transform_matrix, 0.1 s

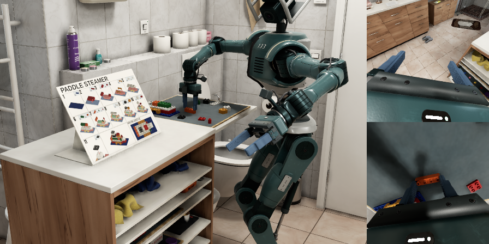R 401 -237 915, 0 0 -100, -69 73 0, 57. L 355 837 1098, 82 33 -47, 23 -94 -25, 110. Base. Camera 570 1891 1506, -6 -95 -30, -100 6 0
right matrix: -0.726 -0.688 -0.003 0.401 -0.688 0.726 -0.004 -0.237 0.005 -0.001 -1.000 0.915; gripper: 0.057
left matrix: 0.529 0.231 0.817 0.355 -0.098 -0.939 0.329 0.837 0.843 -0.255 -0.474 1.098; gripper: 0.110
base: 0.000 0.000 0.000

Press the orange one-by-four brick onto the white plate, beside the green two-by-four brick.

right matrix: -0.726 -0.688 -0.003 0.401 -0.688 0.726 -0.004 -0.238 0.005 0.000 -1.000 0.913; gripper: 0.046
left matrix: 0.529 0.231 0.816 0.356 -0.099 -0.939 0.329 0.837 0.843 -0.255 -0.474 1.098
